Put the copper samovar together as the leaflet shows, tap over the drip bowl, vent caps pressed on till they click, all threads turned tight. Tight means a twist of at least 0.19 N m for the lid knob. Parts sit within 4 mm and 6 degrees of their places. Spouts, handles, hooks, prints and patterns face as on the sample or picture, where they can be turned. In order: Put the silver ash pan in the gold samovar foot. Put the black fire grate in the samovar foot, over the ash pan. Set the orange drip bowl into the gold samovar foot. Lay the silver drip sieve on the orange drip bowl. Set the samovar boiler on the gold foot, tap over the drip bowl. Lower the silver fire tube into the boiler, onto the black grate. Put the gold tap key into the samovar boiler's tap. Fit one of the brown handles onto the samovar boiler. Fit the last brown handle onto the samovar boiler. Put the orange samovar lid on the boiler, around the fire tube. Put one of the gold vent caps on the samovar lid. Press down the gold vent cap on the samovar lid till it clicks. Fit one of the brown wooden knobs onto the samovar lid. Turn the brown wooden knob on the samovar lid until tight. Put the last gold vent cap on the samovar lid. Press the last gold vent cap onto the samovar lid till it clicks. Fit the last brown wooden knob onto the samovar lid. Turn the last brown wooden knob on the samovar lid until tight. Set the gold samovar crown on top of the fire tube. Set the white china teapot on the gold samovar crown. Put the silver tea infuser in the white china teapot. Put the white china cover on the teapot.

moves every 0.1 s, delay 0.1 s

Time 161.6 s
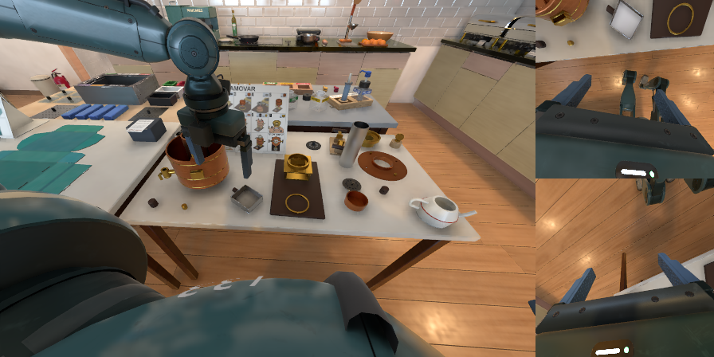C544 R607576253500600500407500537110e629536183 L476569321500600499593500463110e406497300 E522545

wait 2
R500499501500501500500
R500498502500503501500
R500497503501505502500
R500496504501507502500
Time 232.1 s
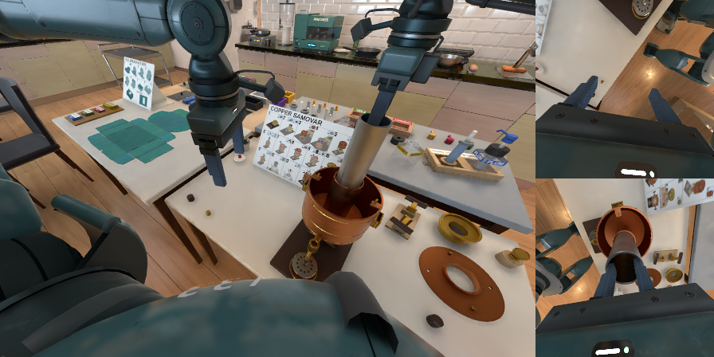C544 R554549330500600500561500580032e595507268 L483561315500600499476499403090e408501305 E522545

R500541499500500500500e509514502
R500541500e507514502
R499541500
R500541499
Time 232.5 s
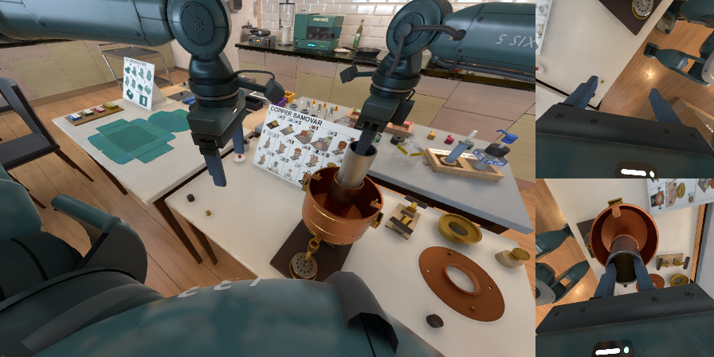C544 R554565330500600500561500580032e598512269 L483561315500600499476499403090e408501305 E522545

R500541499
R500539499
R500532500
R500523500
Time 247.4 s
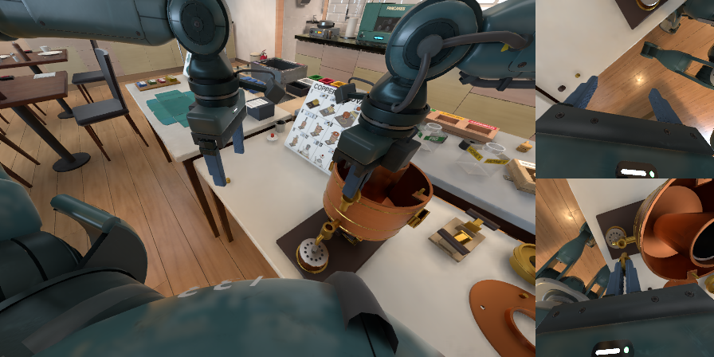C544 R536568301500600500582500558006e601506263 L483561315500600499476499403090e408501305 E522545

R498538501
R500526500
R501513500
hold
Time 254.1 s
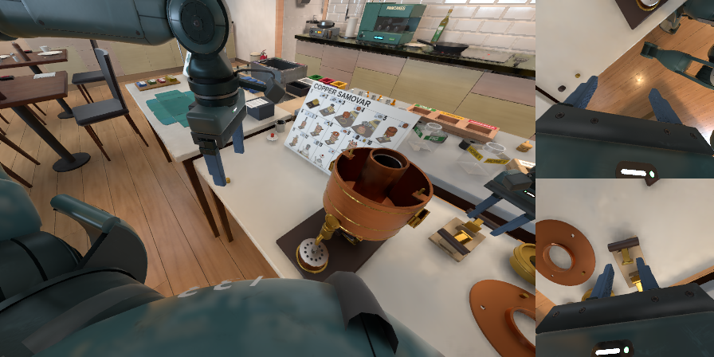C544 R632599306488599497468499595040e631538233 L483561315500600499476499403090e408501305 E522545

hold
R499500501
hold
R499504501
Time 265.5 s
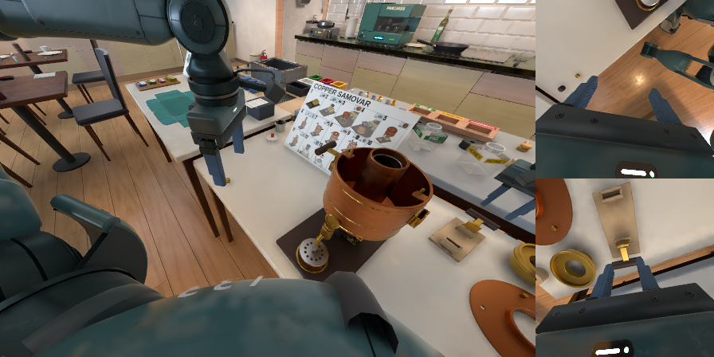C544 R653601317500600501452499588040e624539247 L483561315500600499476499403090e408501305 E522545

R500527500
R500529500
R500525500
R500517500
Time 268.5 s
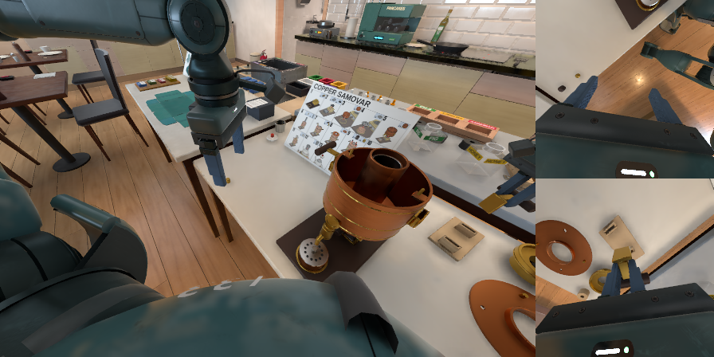C544 R637584313502600501495499600015e628530237 L483561315500600499476499403090e408501305 E522545

R466481490499519500500
R466483490499519500500
R465484490500519500500
R464485489500519500500
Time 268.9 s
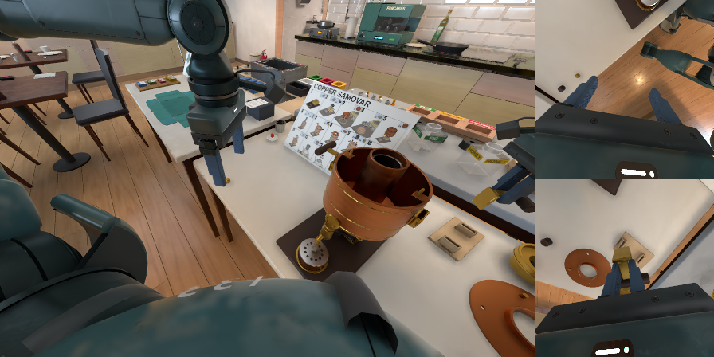C544 R621575308503600500525500597015e629526233 L483561315500600499476499403090e408501305 E522545

R464487489499519500500
R464488489499519499500
R463490489500518500500e497489501
R462491489500518500500
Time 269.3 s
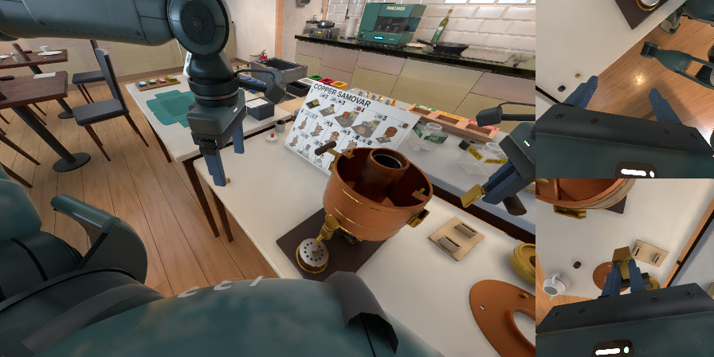C544 R606569303504600498551500586015e628522233 L483561315500600499476499403090e408501305 E522545

R462493488499519500500
R462496489499519500500
R464499489499518500500
R472504492499514500500
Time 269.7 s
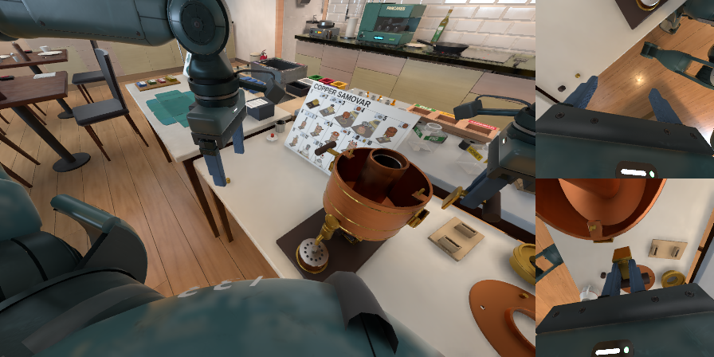C544 R590567298503600497572500569015e626519235 L483561315500600499476499403090e408501305 E522545

R482508495500511500500
R492507497500506500500
R498502499
hold
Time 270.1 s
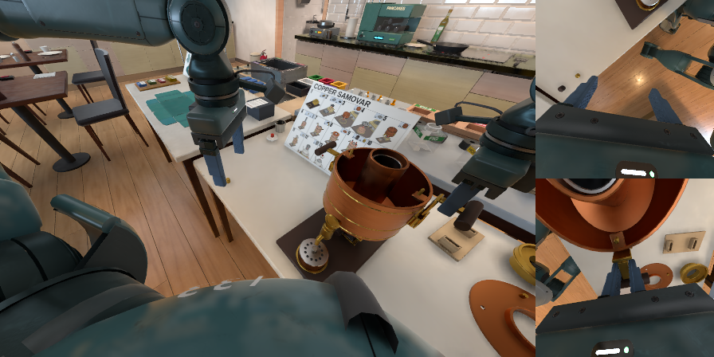C544 R583569296503600496580500559015e626519237 L483561315500600499476499403090e408501305 E522545

hold
R500501500
R500503500
R500505500
R500506500
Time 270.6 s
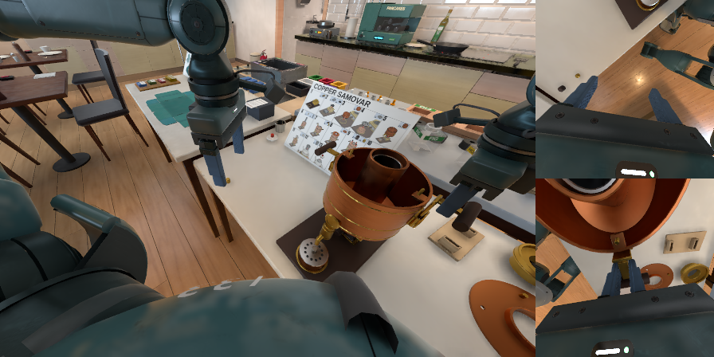C544 R583570296503600496580500559015e626519237 L483561315500600499476499403090e408501305 E522545

R500505500
R500504500
hold
R500501500
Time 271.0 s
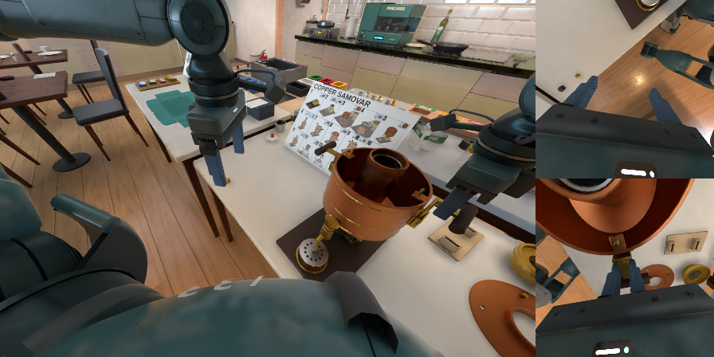C544 R583572296503600496580500559015e626520237 L483561315500600499476499403090e408501305 E522545

hold
hold
R500504500
R500509500
R500511500
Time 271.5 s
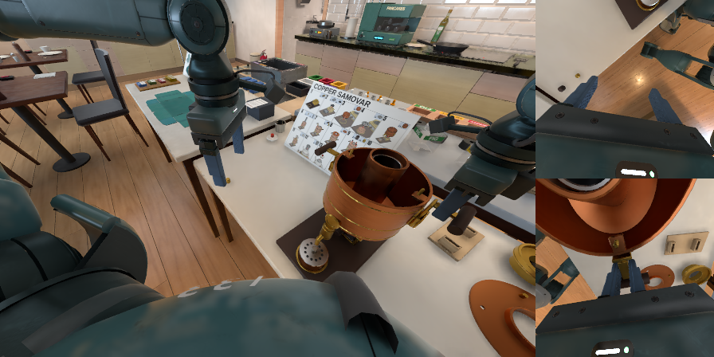C544 R583573296503600496580500559015e626520237 L483561315500600499476499403090e408501305 E522545

R500510500
R500507500
R500505500
hold
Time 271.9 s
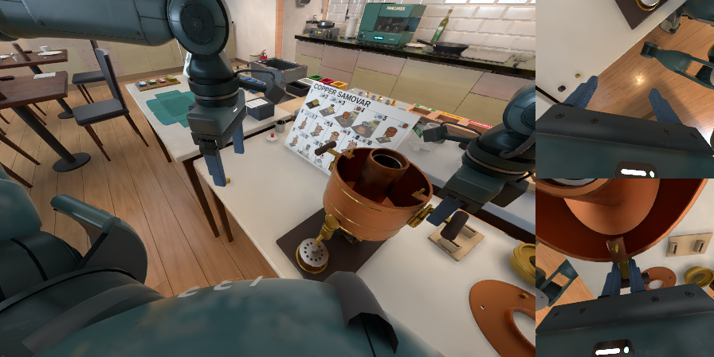C544 R583577296503600496580500559015e627522237 L483561315500600499476499403090e408501305 E522545

R500501500
hold
hold
R500501500500500500513
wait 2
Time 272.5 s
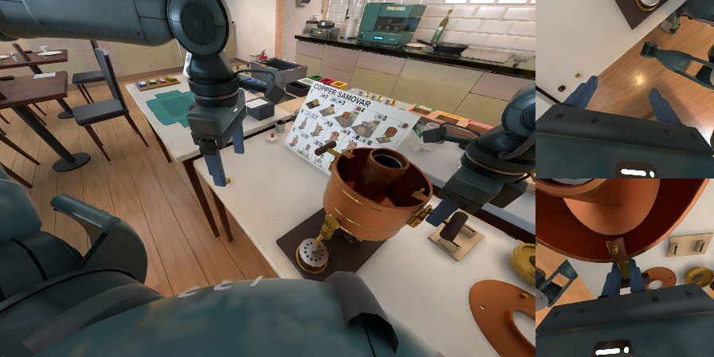C544 R583578296503600496580500560024e627522237 L483561315500600499476499403090e408501305 E522545

hold
R500497500
R500491500
R500484500e498491499
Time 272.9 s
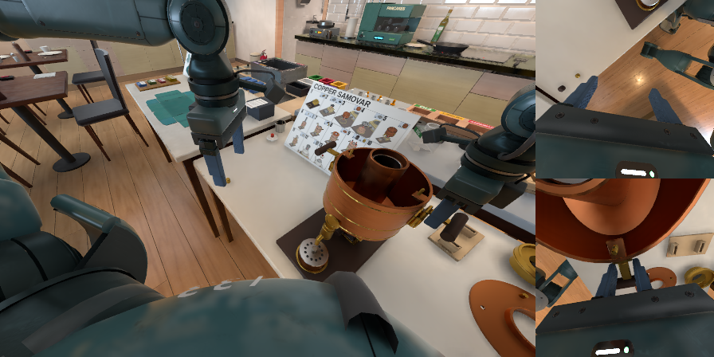C544 R583577296503600496580500559028e627522237 L483561315500600499476499403090e408501305 E522545

R500479500e497488498
R505473497500504500500
R515466490500512500500
R527471482501517501500
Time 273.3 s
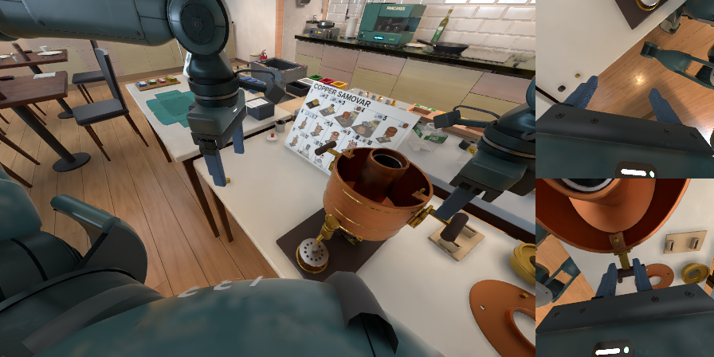C544 R584569295503600496582500558028e626518236 L483561315500600499476499403090e408501305 E522545

R538489475501519501500
R543506471500520500540
R544516471500520500540
R542522472500520500540
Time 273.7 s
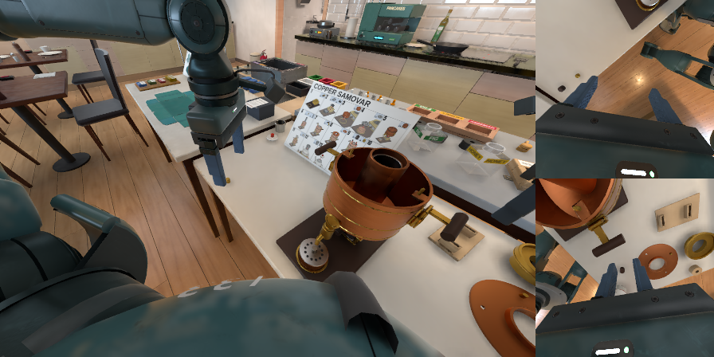C544 R598562286501600497594500534033e631521221 L483561315500600499476499403090e408501305 E522545

R541526473500520500540
R539529474501519500540
R539532475501519499540
R537534476500520499538
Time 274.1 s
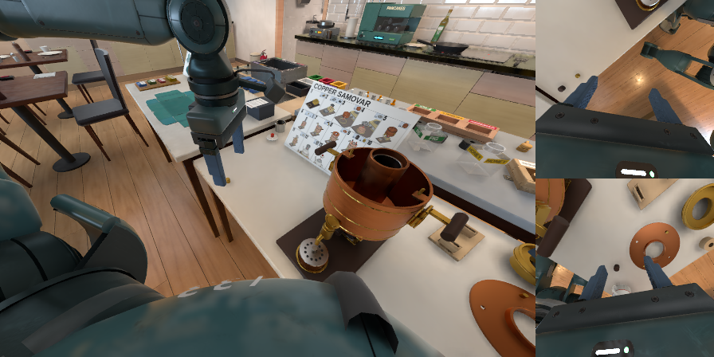C544 R616573274500600498600500505069e633531203 L483561315500600499476499403090e408501305 E522545

R535536477500520500500
R533539478501519500500
R531541480501519499500
R527543483501519499500
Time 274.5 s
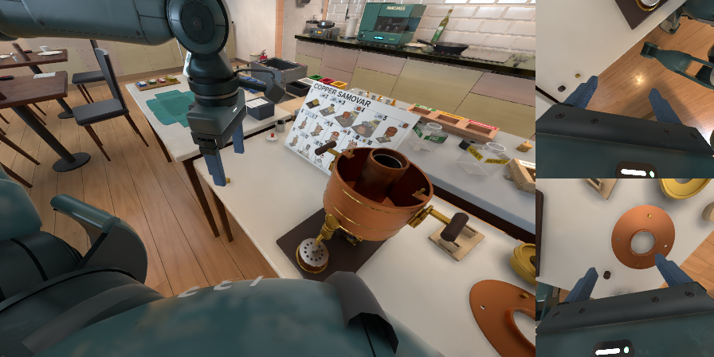C544 R632589264499600499597501476105e631539190 L483561315500600499476499403090e408501305 E522545

R522544486501518499500
R515540490501516499500
R508530495501512499500
R503519498500507500500
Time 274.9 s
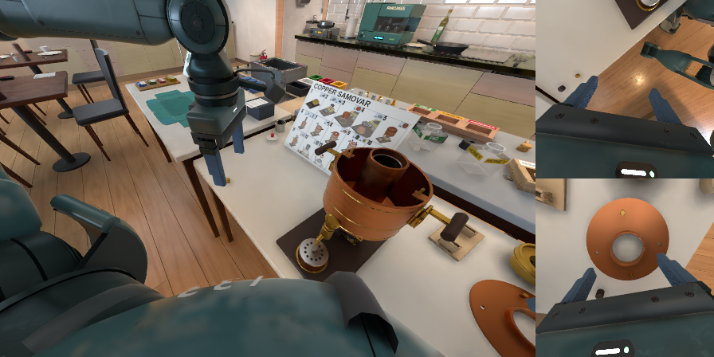C544 R641607258500600500587500451107e629542184 L483561315500600499476499403090e408501305 E522545

R501508499
hold
hold
hold
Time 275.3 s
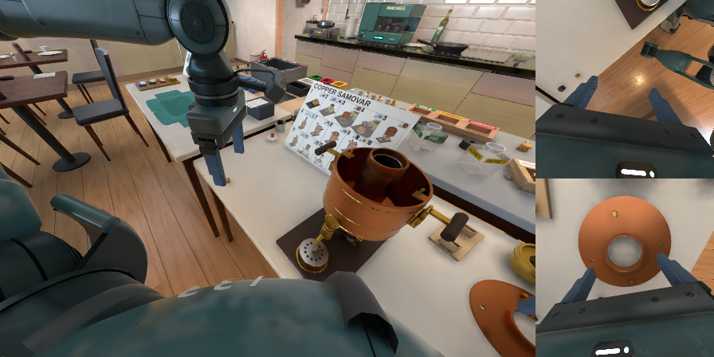C544 R642612258500600500584500446107e630542185 L483561315500600499476499403090e408501305 E522545

R500503501
R500507501
R500512500
R500516500
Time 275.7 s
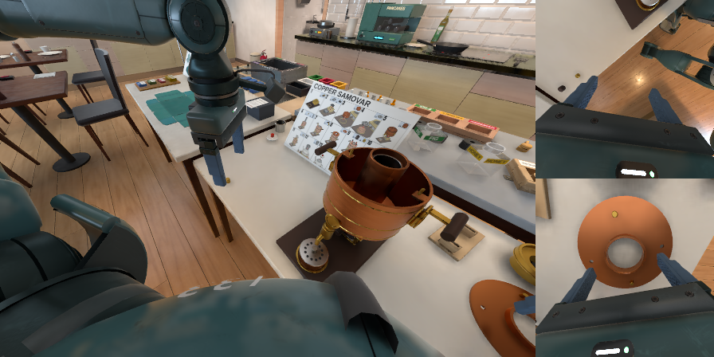C544 R642614258500600500584500446107e630542185 L483561315500600499476499403090e408501305 E522545

R500520500
R500521500
R500518500
R500513500
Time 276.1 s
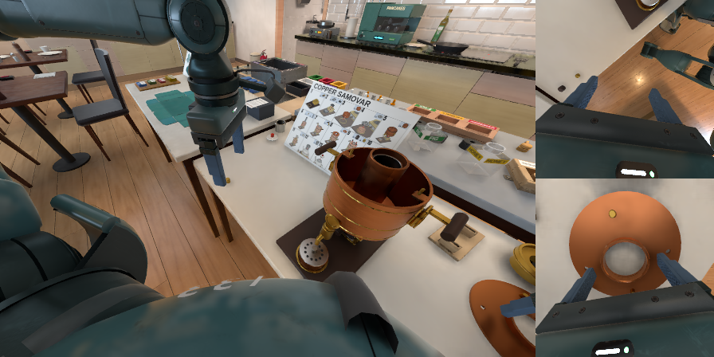C544 R642622258500600500584500446107e630542187 L483561315500600499476499403090e408501305 E522545

R500508500
R500505500
hold
R500501500
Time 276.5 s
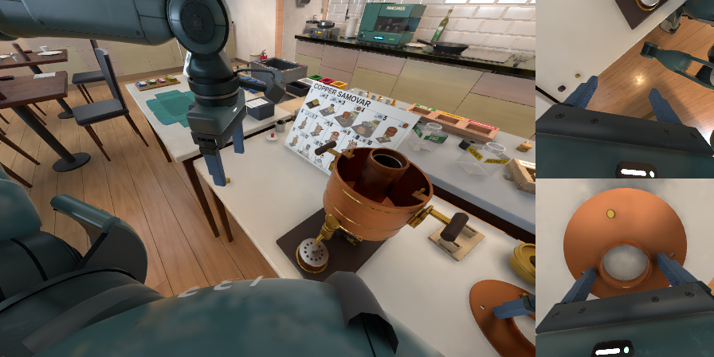C544 R642626258500600500584500446107e631543189 L483561315500600499476499403090e408501305 E522545

R500500500500500500468
hold
hold
hold
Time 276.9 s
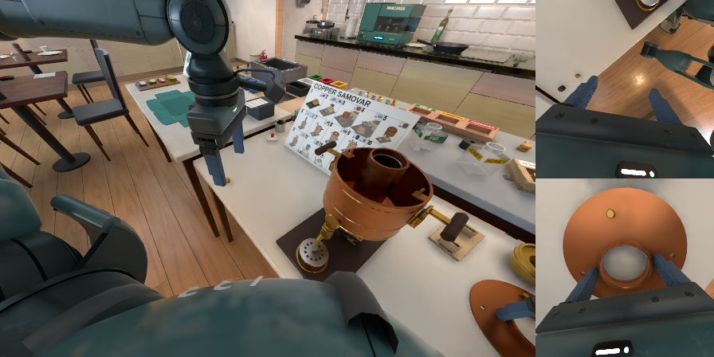C544 R642626258500600500584500446088e631543189 L483561315500600499476499403090e408501305 E522545

hold
hold
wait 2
R500490500
R499479501
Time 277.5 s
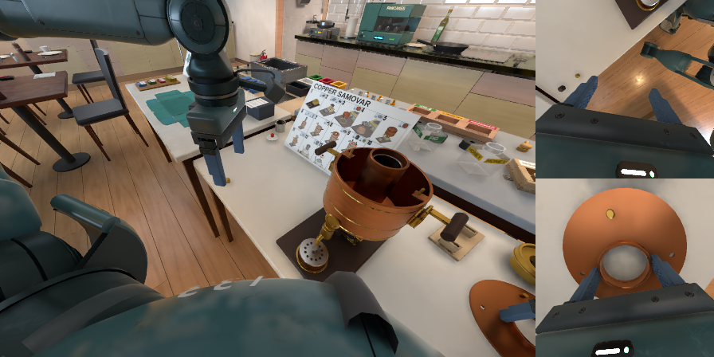C544 R642625258500600500584500446087e631543189 L483561315500600499476499403090e408501305 E522545

R498464502500502500500
R497453503500503500500
R496446504500504500500
R493444506500504500500
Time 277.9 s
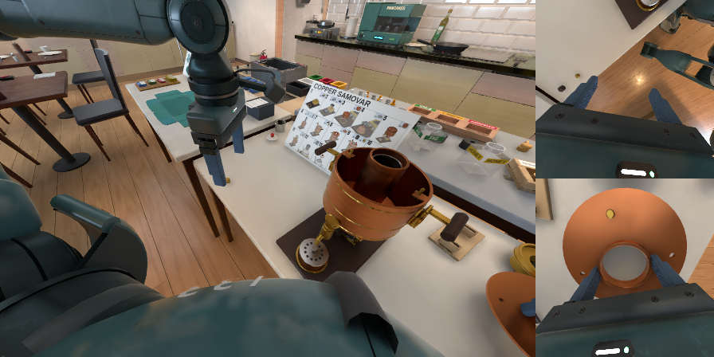C544 R641610259500600500582500443087e630542185 L483561315500600499476499403090e408501305 E522545

R490445509500504500500
R486446512500504500500
R483447515500504500500
R480449517500504500500
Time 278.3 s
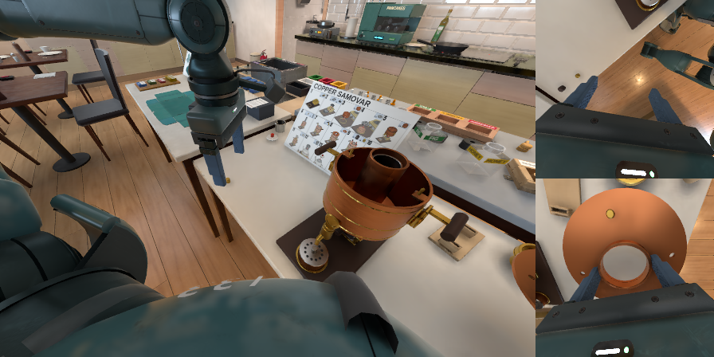C544 R636587262500600500579500438087e630540187 L483561315500600499476499403090e408501305 E522545

R476452520500504500500
R473456523500504500500e505483528
R470459526501503500500e503478533
R467463528500503500500
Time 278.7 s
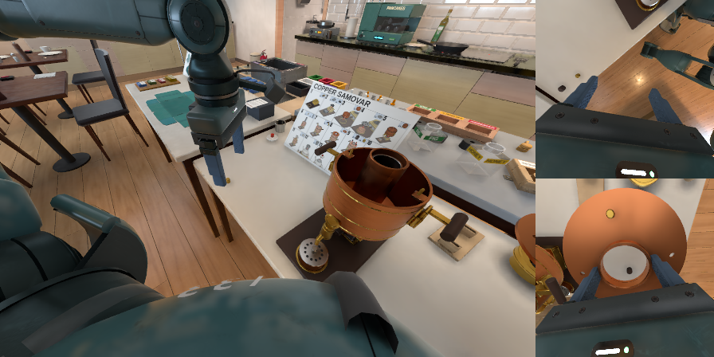C544 R626568271500600500575500434087e633535197 L483561315500600499476499403090e408501305 E522545

R464468529500504500500
R462472531500504500500
R461476533501504500500
R460480534500504500500
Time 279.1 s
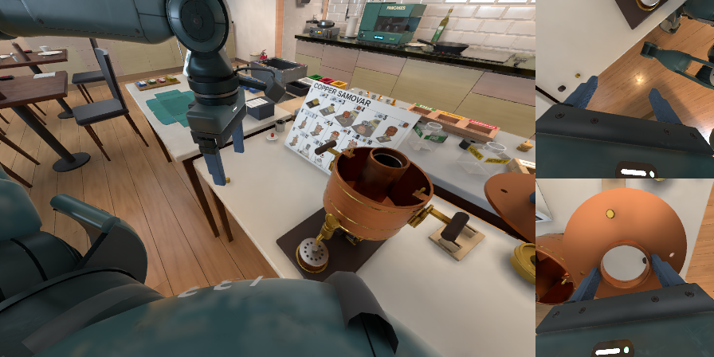C544 R608553285500600500570500429087e631523218 L483561315499600499476499403090e408501305 E522545

R459484534500504500500
R458488534500503500500e484480542
R457491535501503500500e481481541
R457494536501504500500e478484541
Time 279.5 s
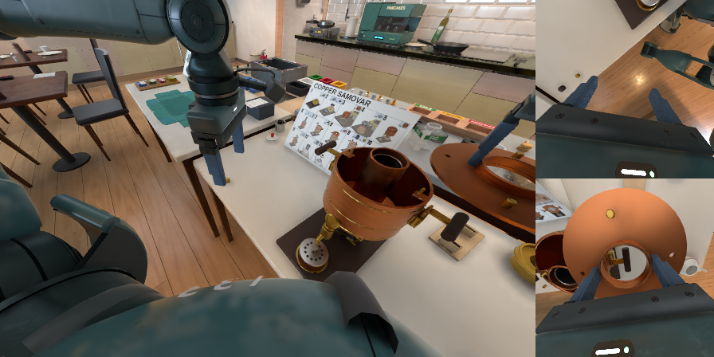C544 R590549300500600500566500425087e625515237 L483561315500600499476499403090e408501305 E522545

R457499535500504500500e476489540
R458503534500504500500e473492540
R460507533500504500500e473495537
R465510530501503500500e475499532
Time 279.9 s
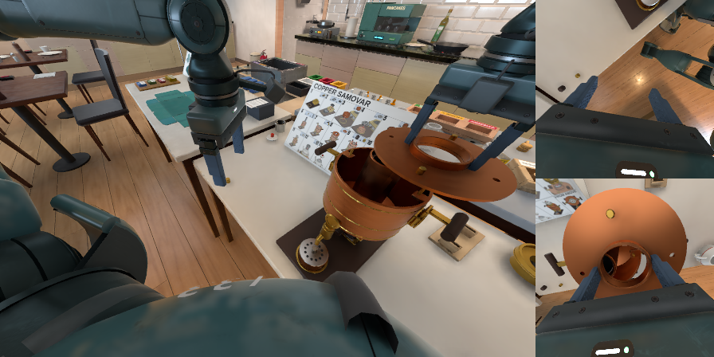C544 R574550313500600499562500422087e616512250 L483561315499600499476499403090e408501305 E522545

R475512522501502500500e482502522
R485512513e490504513
R494506505500501500500e497502504
R499501501
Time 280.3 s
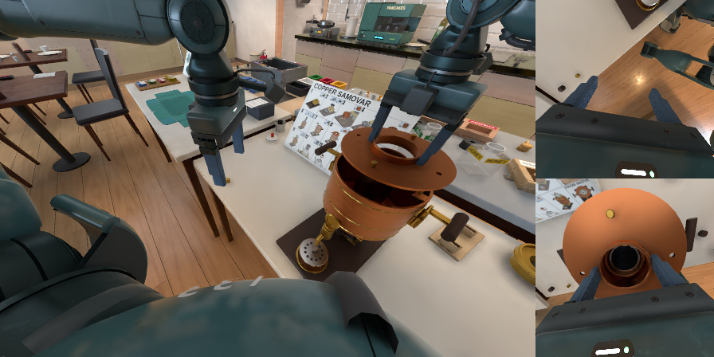C544 R564555321499600500560500420087e608512260 L483561315500600499476499403090e408501305 E522545

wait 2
R501500499
R502502499
R502504499
R501506500
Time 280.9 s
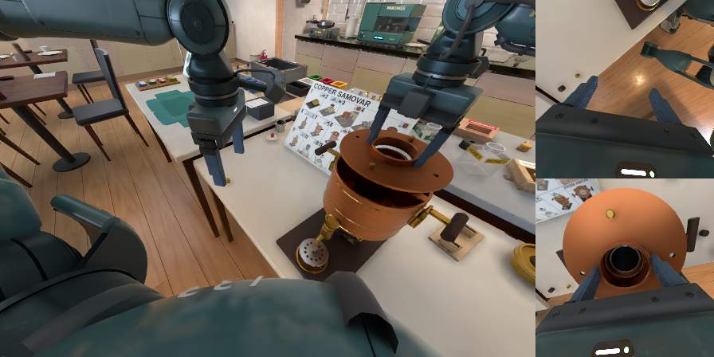C544 R564556321500600500559500420087e608513261 L483561315500600499476499403090e408501305 E522545

R500510500
R500514500
R500513499
R500509499
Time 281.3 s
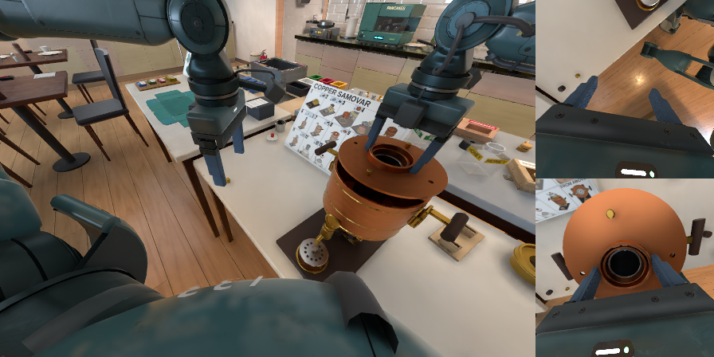C544 R565561321500600500559500420087e609515261 L483561315500600499476499403090e408501305 E522545

R499505500
R499503500
hold
hold
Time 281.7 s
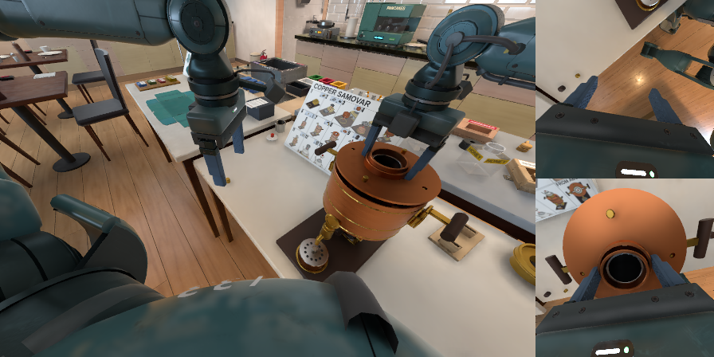C544 R564565321500600500559500420087e610517261 L483561315500600499476499403090e408501305 E522545

hold
R500502500
R500506500
R500507500
